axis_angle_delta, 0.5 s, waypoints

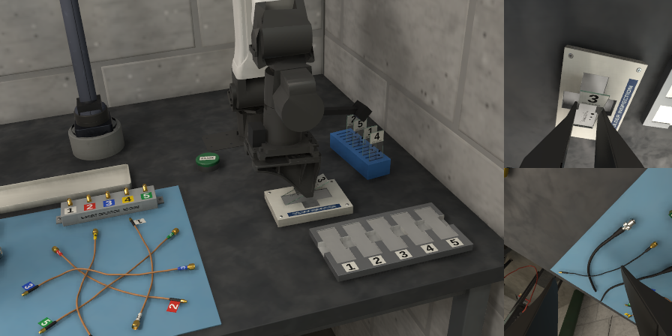R 347 -301 114, 37 2 -93, -73 63 -28, 75. L 325 315 34, 0 -8 -100, 100 -3 0, 26. Camera 1048 56 520, -84 20 -50, 26 96 -6

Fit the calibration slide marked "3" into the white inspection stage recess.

left position: 0.1 0.2 -1.1; rotation: 1.00 0.07 0.00 4.9; gripper: 2.5
